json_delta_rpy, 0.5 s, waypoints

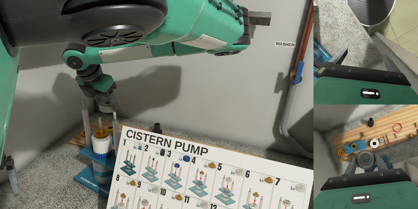R 550 -324 1015, 25 -34 -91, -81 -59 0, 56. L 347 3 942, 0 0 -100, 0 100 0, 110. Base. Camera -203 -198 1402, 83 -32 -46, -36 -93 0

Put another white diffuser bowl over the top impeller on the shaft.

{"right": {"position": {"x": -79.1, "y": 37.7, "z": 58.2}, "rotation": {"roll": 0.0, "pitch": 0.3, "yaw": -0.1}, "grip": 0.42}, "left": {"position": {"x": 0.1, "y": 0.0, "z": 0.0}, "rotation": {"roll": -0.1, "pitch": -0.1, "yaw": 0.0}}, "base": {"forward": 0.0, "left": -0.1, "turn_left": 0.0}}
